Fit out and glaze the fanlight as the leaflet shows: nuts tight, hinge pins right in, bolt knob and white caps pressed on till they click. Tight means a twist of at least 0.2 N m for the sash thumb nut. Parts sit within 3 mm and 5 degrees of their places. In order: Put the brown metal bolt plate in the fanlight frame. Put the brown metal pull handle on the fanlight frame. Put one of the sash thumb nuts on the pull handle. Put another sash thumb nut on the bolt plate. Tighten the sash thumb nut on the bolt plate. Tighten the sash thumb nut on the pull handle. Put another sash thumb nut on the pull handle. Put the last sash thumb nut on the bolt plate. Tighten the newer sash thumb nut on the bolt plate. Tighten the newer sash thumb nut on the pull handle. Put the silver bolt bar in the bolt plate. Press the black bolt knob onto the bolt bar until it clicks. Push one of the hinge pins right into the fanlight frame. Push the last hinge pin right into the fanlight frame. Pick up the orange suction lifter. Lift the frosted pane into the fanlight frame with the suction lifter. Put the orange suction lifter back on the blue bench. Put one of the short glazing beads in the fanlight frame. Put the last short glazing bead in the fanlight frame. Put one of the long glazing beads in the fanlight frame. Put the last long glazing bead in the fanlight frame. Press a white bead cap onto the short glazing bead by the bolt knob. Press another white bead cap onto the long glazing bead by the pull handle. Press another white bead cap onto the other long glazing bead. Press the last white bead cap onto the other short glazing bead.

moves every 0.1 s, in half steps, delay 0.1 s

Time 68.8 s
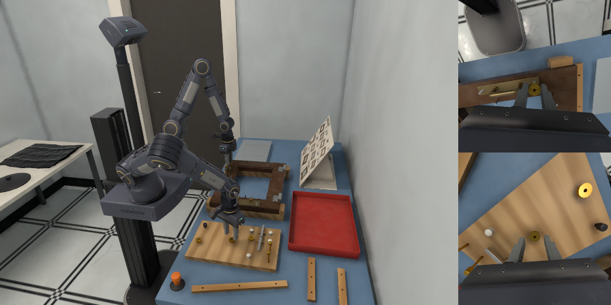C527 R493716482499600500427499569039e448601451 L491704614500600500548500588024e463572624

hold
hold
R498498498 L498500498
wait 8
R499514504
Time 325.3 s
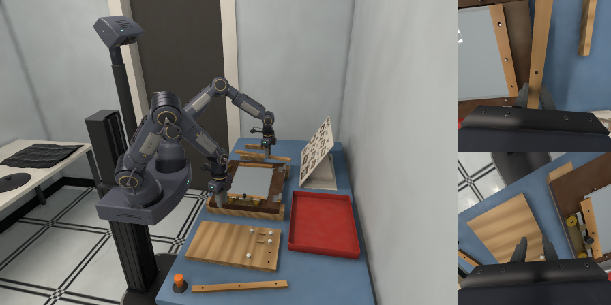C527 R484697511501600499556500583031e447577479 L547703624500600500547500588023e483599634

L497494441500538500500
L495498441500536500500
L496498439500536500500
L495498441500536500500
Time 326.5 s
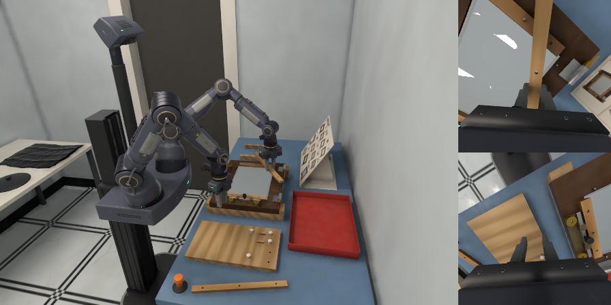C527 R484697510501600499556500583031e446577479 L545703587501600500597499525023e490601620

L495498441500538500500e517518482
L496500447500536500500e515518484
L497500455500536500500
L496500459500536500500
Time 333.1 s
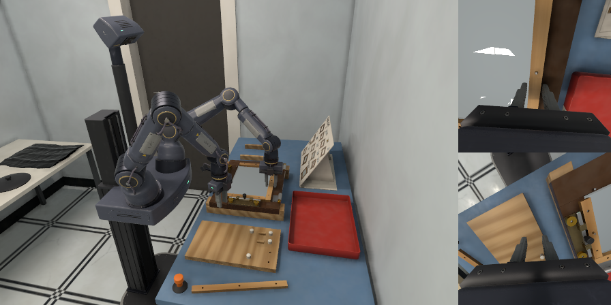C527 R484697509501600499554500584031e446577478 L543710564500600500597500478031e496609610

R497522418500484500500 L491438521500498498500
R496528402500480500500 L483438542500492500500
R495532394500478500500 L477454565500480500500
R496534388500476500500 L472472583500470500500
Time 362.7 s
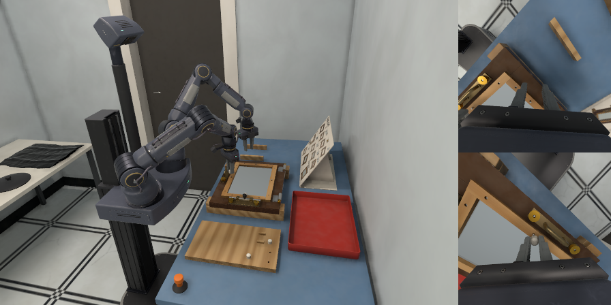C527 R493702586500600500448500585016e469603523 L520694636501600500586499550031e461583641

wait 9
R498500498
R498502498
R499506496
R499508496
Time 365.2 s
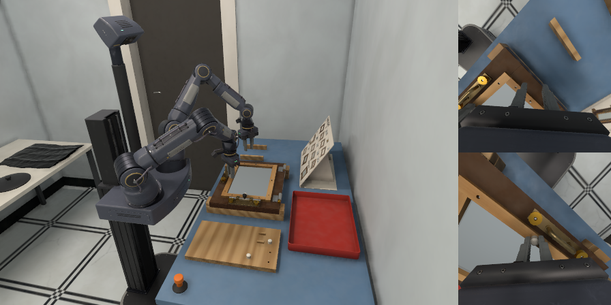C527 R494709586500600500448500585016e470607524 L520694635501600500586499550031e461583641

hold
hold
hold
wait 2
R496496497500500500515
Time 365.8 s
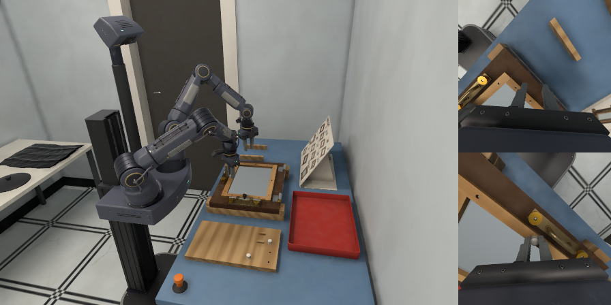C527 R494709586500600500448500585016e470607524 L520694636501600500586499550031e461583641

R496498497500500500510
hold
hold
R498498500
hold
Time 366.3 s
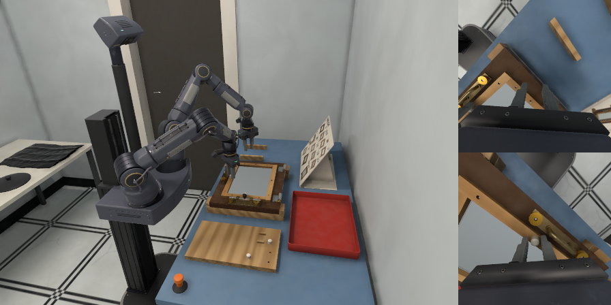C527 R494709585500600500448500585026e470607524 L520694635501600500586499550031e461583641

hold
hold
R498478498
R498456498
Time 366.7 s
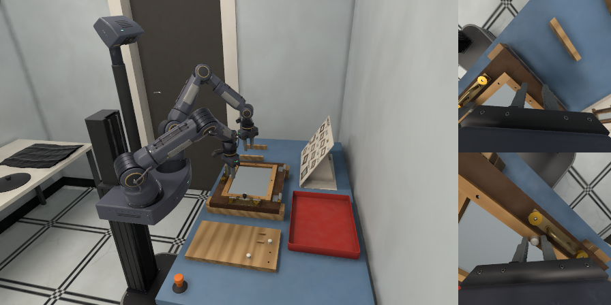C527 R494707586500600500448500585026e470606524 L520694636501600500586499550031e461583641

R496448499
R496454499
R498470498
hold
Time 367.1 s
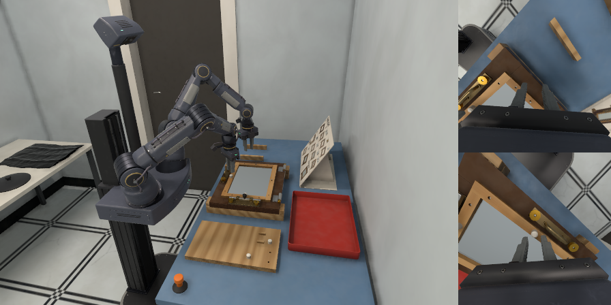C527 R494698586500600500448500585026e468601522 L520694636501600500586499550031e461583641

hold
hold
B500496500
B501483499
B502468498
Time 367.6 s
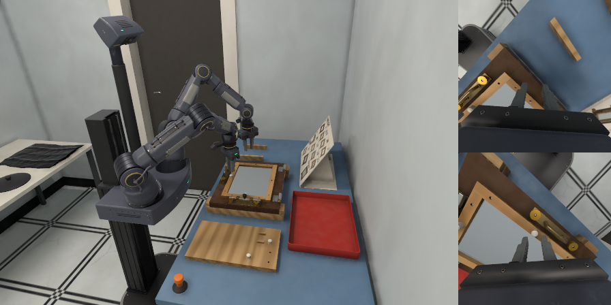C527 R494698585500600500448500585026e467601519 L520695635501600500586499550031e460583638

B502459497
B502459497
B501470497
B500485499
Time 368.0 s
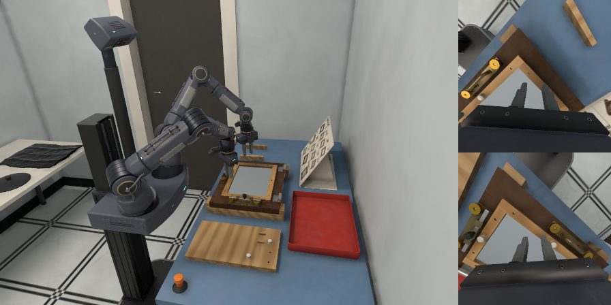C527 R491698566500600501449500586026e464601503 L517694616501600501587499549031e458583622

hold
hold
hold
hold
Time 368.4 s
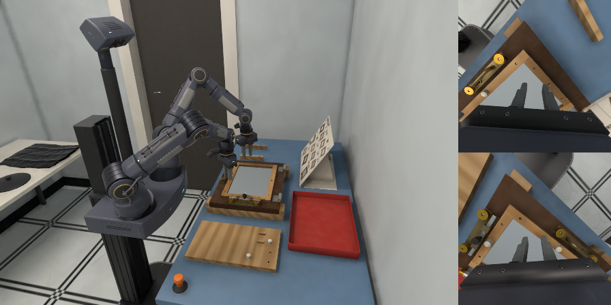C527 R491698566500600500449500586026e464601502 L517695616501600500587499550031e458584622

hold
hold
hold
R496498477 L500500474
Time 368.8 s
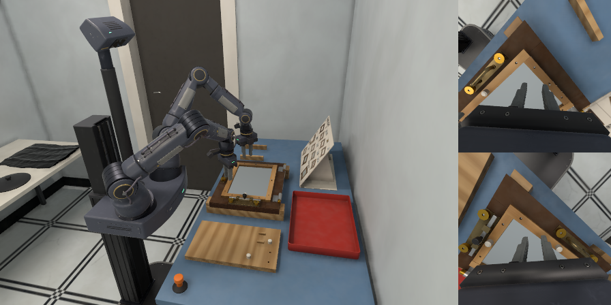C527 R491698565500600500449500586026e464601502 L517694615501600500587499549031e458583621

R494496452 L503502446
R494494426 L507504416
R493494408 L509508396
R490494399 L510510386500498500500
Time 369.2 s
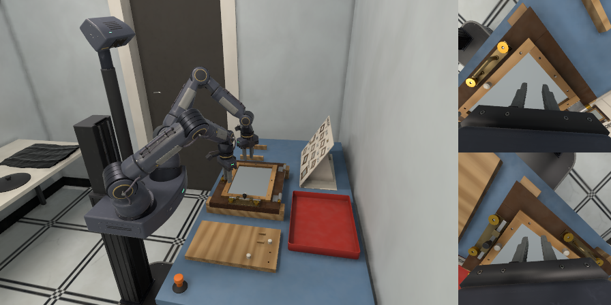C527 R490698554500600500449500586026e463596491 L519695602501600500587499549031e463584616

R490494397 L508510386
R491494395e484476421 L508510386
R491496395e482480420 L510508386
R488496397e478480424 L512508386
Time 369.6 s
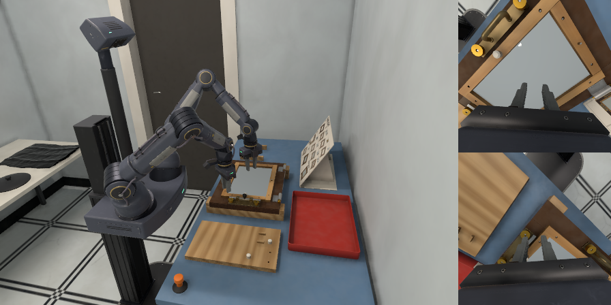C527 R488697532500600501449500586026e459590475 L521698578501600500586499550031e473586606

R488494397 L510508388
R490494397 L510510388500498500500
R491494395 L508510386
R490494397 L510510388
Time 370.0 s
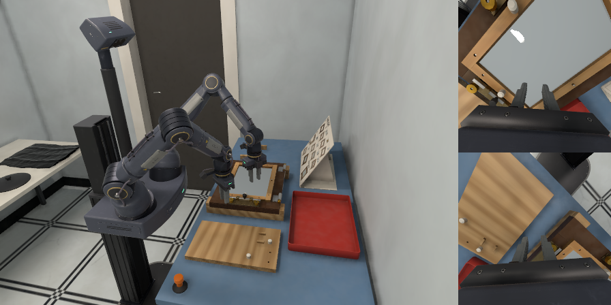C527 R487696510500600501449500586026e452585459 L524700554500600501586499551031e482590592

R490494397 L510508386e535534433
R490496399 L510508386
R491496403 L510510386
R492496422 L510510386
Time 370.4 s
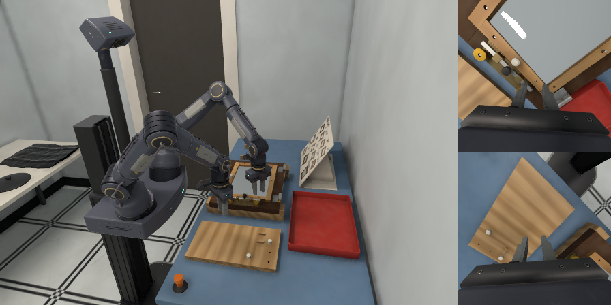C527 R485695489500600501449500586026e443583447 L527702530500600501586499551031e488597577

R494496446 L510510386498498500500
R496498473 L510510386
L510510390
L510510388
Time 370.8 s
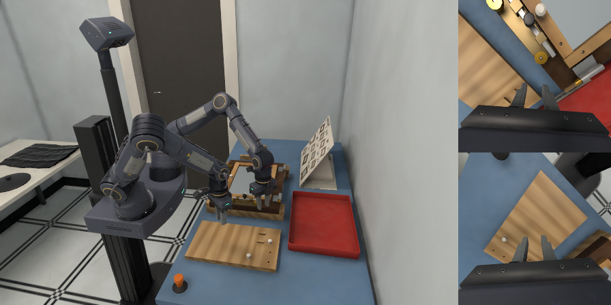C527 R484695479500600500449500586026e440582443 L529705506500600500585500552031e491607559

L511514392
L510524398
L508536410
L505542446500498498500
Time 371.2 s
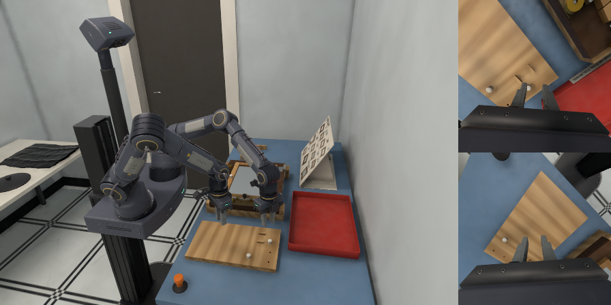C527 R484695479500600500449500586026e440582443 L532709483500600500586500552031e490622540

L502544478
L500528498
hold
hold
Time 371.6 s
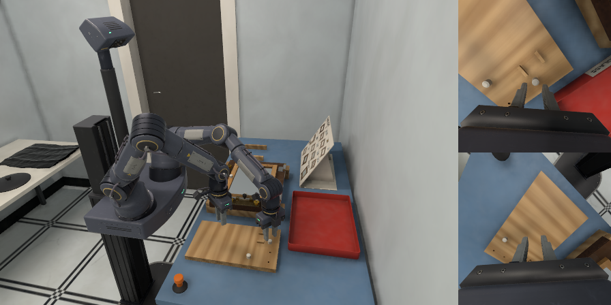C527 R484695479500600500449500586026e440582443 L532717478500600501585499553031e489628536

hold
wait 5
R499496504
L499498504
hold
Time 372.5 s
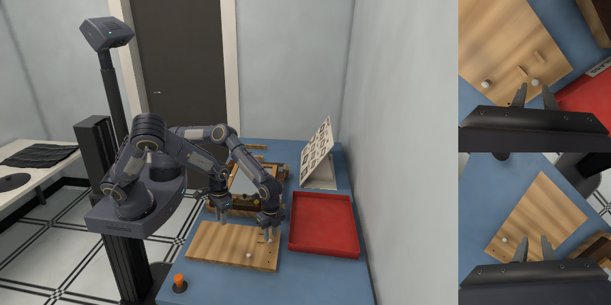C527 R485695479500600500449500586026e440582443 L532717478500600501585499553031e489627536

hold
hold
L497514504
L497528506
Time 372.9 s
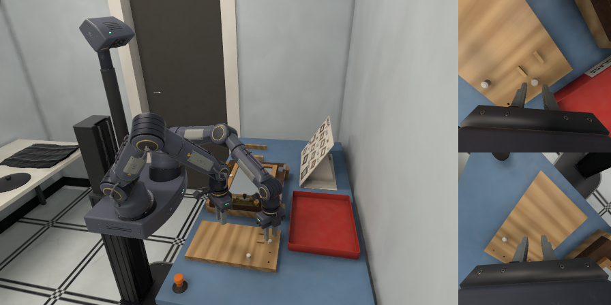C527 R485694479500600500449500586026e440582443 L533717478500600501585499553031e489628536

L499534506
L499530504
L498518502498502500500
hold
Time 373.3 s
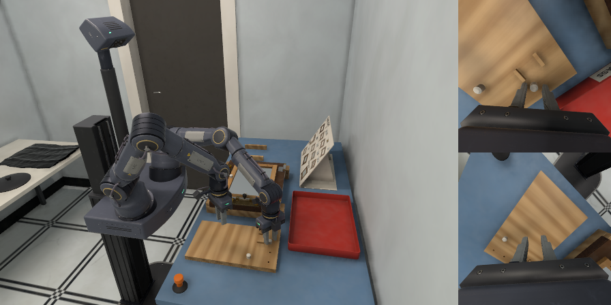C527 R485695479500600500449500586026e440582443 L532724479500600501585499553031e490632536

hold
L500496502500500500476
L500498502
hold
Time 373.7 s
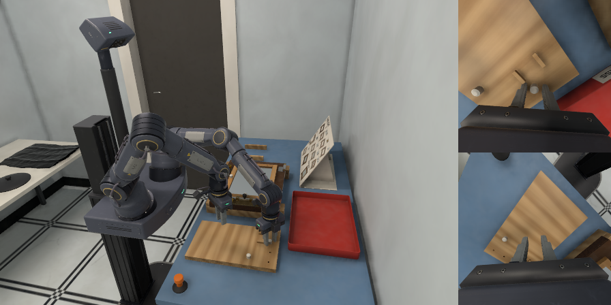C527 R485694479500600500449500586026e440582443 L533724479500600500585500552031e490632536

hold
L498498502
hold
hold
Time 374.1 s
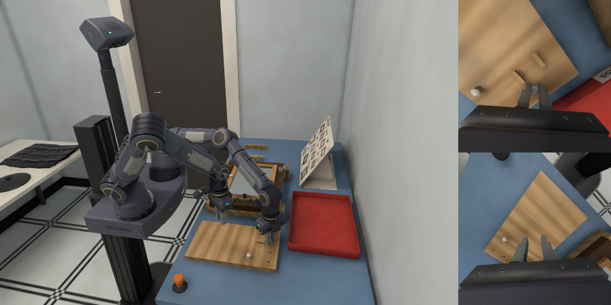C527 R485694479500600500449500586026e440582443 L532724479500600500585500552016e490632536

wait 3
L498474502
L499446506
L500422522e507448532
L503420545
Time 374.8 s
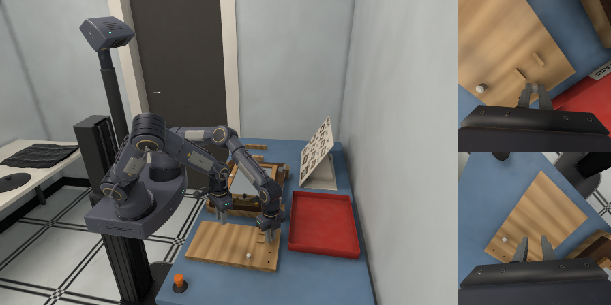C527 R485694479500600500449500586026e440582443 L533717479500600500586500552016e490625539

L512434577
L512464599
L514482614
L514490614
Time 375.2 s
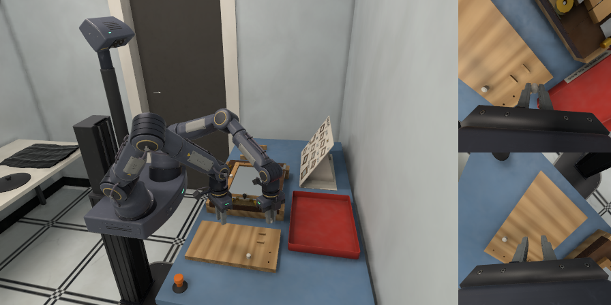C527 R485695479500600500449500586026e440582443 L535706496501600500585500552016e492612555

L516492614
L514492612
L514492612
L514492612e497484579
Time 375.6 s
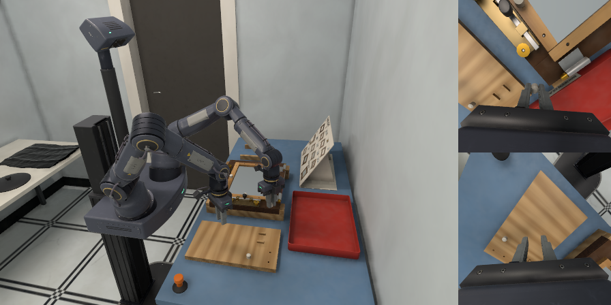C527 R485694479500600500449500586026e440582443 L538704520500600500585500552016e492605572

L516494614
L514494612
L514492612
L515492610
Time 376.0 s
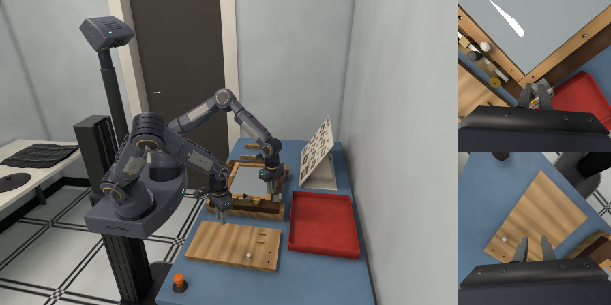C527 R485694479500600500449500586026e440582443 L542703544500600500586500552016e490602588

L514492612
L513492605
L512494587
L509496560
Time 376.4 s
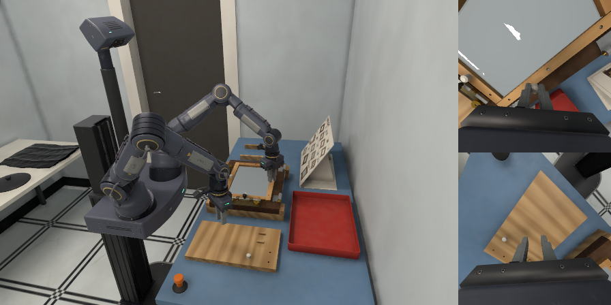C527 R485694480500600500449500586026e440582443 L545702567500600500585500552016e487600600

L501496529
hold
L498498500
hold
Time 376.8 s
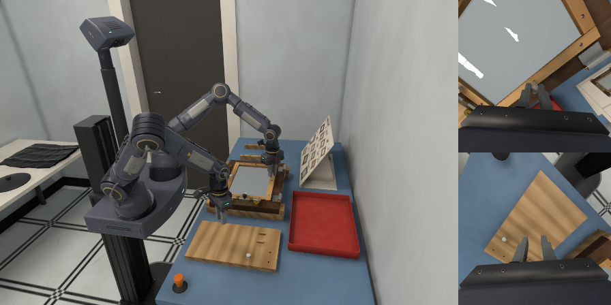C527 R485694479500600500449500586026e440582443 L546702573500600500585500552016e486600602

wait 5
L496498497
hold
hold
hold
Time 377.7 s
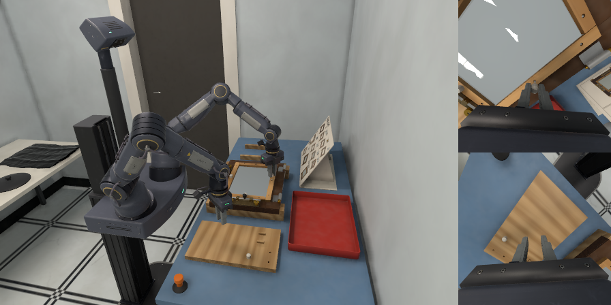C527 R485694479500600500449500586026e440582444 L546702572500600500585500552016e486600601

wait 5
L498500500
L497504504500498500500
L495508503
L496508501
L498508500
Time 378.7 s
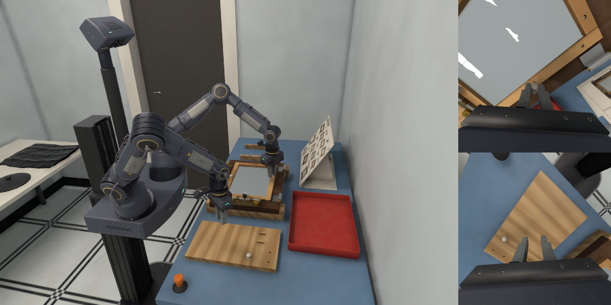C527 R485694480500600500449500586026e440582444 L545703573500600500585500553016e486601602

L498508500
L498510500
L498510500
L498508500
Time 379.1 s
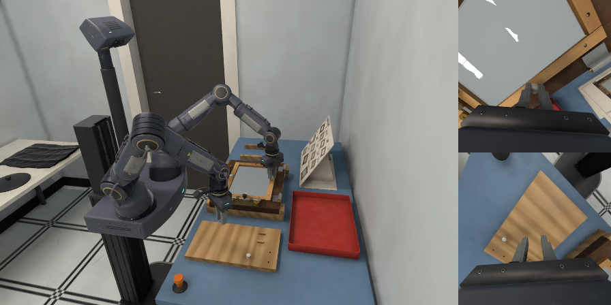C527 R485694479500600500449500586026e440582444 L546706573500600500585500553016e487602601

L498508500
L498508500
L498508500
L498510500
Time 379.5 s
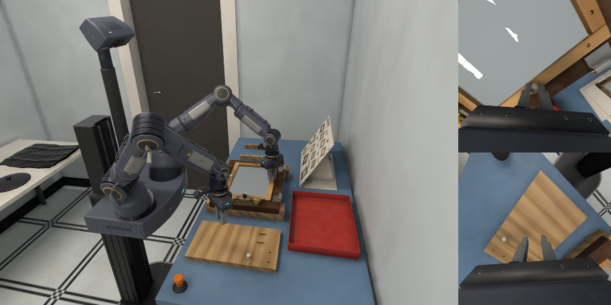C527 R485694479500600500449500586026e440582444 L546708573500600500585500553016e488603601

L498510500
L498508500
L498498500
hold
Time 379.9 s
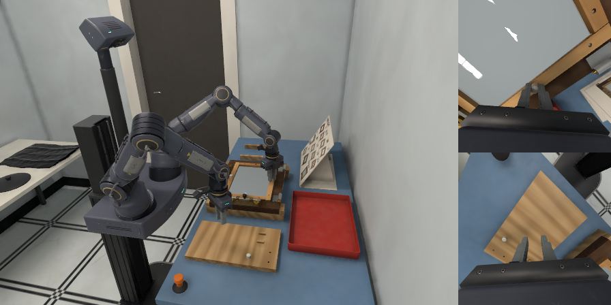C527 R485695479500600500449500586026e440582443 L546709573500600500585500553016e488604601

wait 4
L498496500500500500514
L498496500500500500510
hold
hold
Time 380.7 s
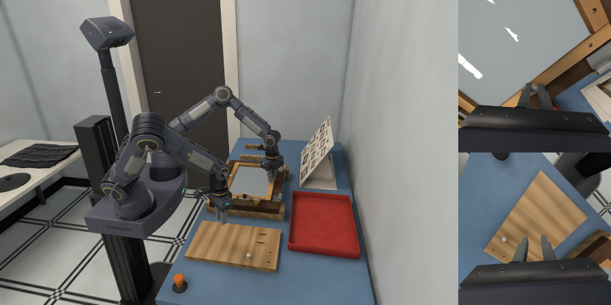C527 R485694480500600500449500586026e440582443 L546709573500600500585500553016e488604601

hold
hold
L498500500
hold
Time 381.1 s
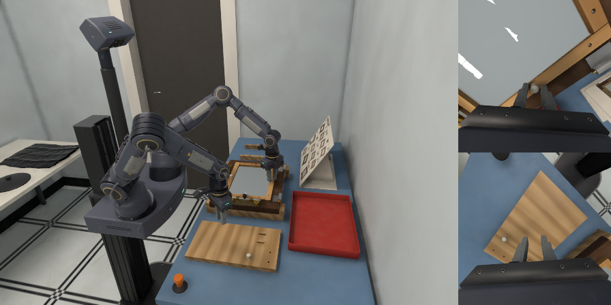C527 R485694479500600500449500586026e440582444 L546708573500600500585500553026e488604601

hold
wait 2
R492498476 L496476497
R486498447 L494456487
R477498417 L483454453
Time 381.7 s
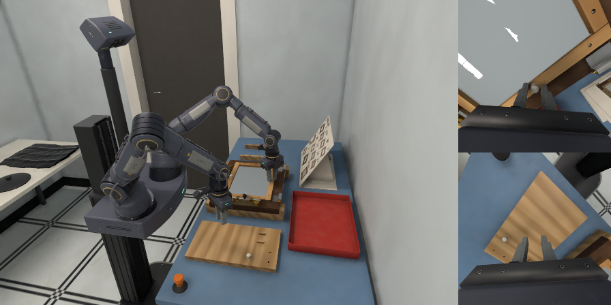C527 R484694476500600500449500586026e437581441 L546706573500600500585500553026e487601601

R474498399 L470468420500500500505
R471500390 L465484401
R471500390 L466494397
R471500388 L464498395
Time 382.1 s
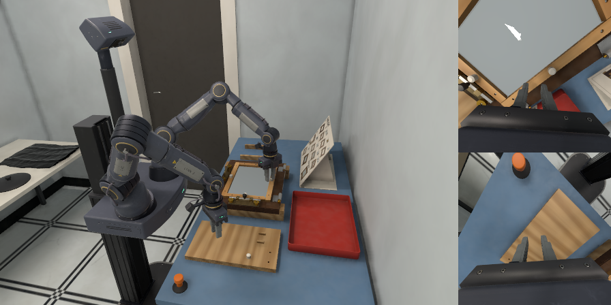C527 R479694455500600501449500586026e426580433 L540700556500600500585500553026e487597591

R471498388 L466498397
R471498390 L466500399
R472498394 L464500397
R479500416 L464498399e508510438
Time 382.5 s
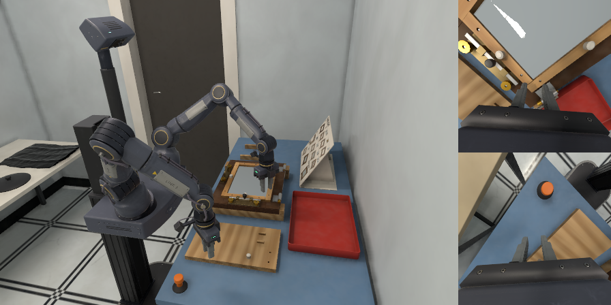C527 R473694432500600501449500586026e417580428 L533700534500600500585500553031e488597578

R484500439e481510481 L464498397e506514436
R490498472 L468498400e503516434
L466500397
R500498502 L466498399
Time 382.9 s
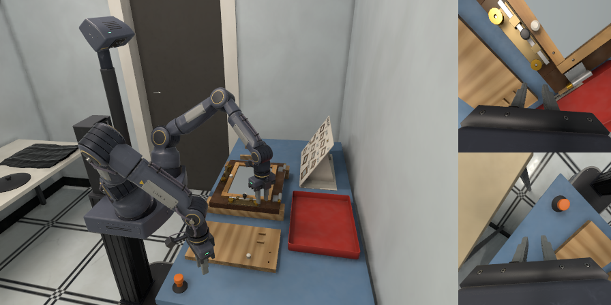C527 R471694421500600501449500586026e414581425 L526700511500600500585500553031e489600564

L465498401
R500498502 L466498397
L467500402
L465500401
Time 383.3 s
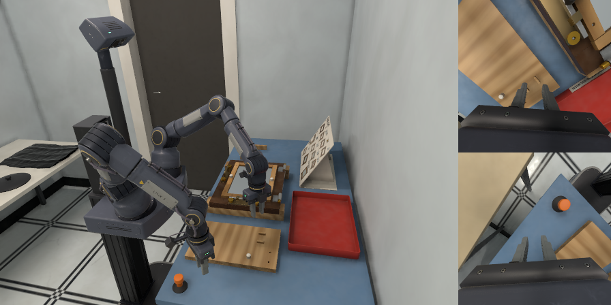C527 R471695420500600500449500586026e414581425 L519700489500600500585500553031e486604548

L465500401
L467510404
L468524410
L475546431
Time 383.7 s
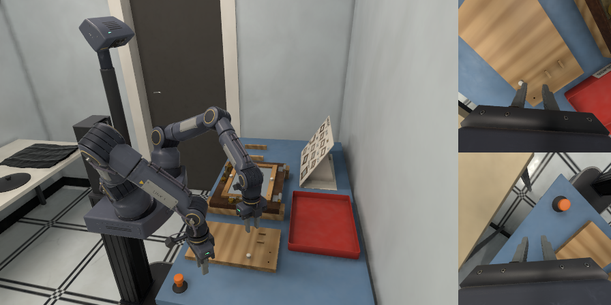C527 R471694420500600500449500586026e414581425 L512702468500600500585500553031e481613531

L483560455
L493562481
L499550496
L500526502
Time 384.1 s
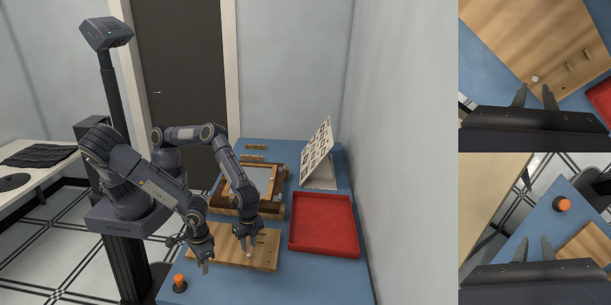C527 R471695421500600500449500586026e414581425 L510714459500600501585500553031e480624524

hold
hold
hold
hold
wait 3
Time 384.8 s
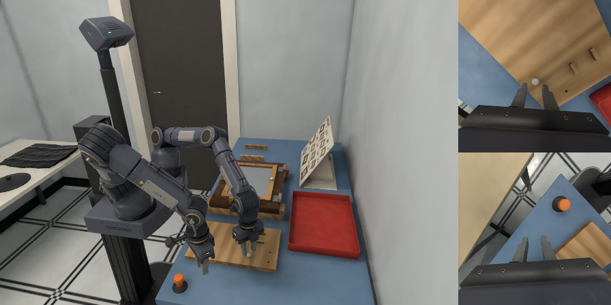C527 R471694421500600500449500586026e414581425 L510716459500600500585500553031e480624524

hold
L499498506
hold
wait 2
L497514508e508514503
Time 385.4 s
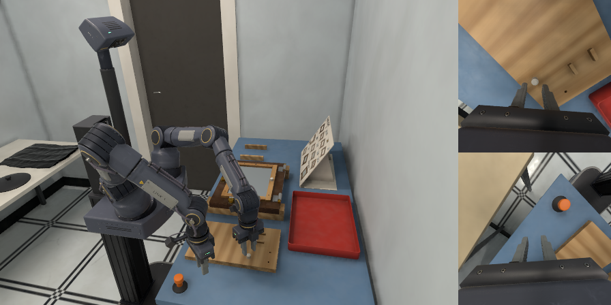C527 R471695421500600500449500586026e414581425 L510716460500600500585500553031e480624524

L496530510
L498536510
L499530504
L500518502
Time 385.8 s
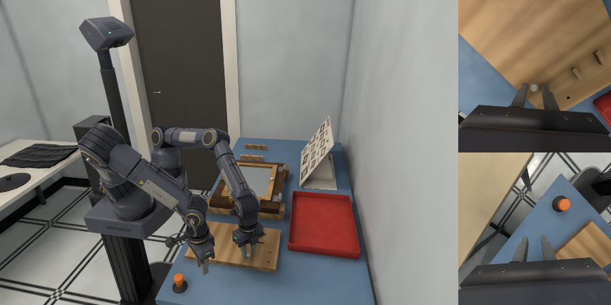C527 R471694421500600500449500586026e414581425 L510723461500600500585500553031e481628525

hold
hold
L497498504500500500476
hold
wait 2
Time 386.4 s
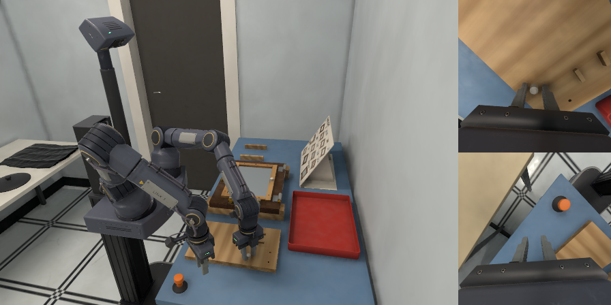C527 R471694421500600500449500586026e414581425 L510724461500600500585500553031e481629524

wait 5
L500498502
hold
hold
hold
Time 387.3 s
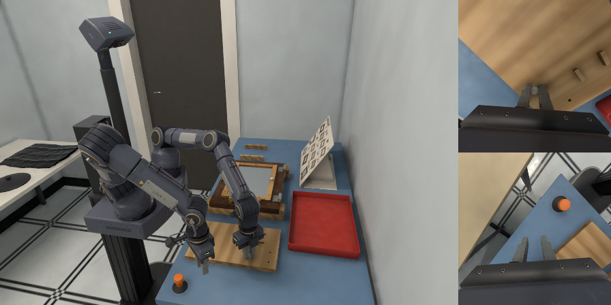C527 R471695421500600500449500586026e414581425 L510724461500600500585500553016e481629524

L498474502
L497446504
L499416508
L499404518
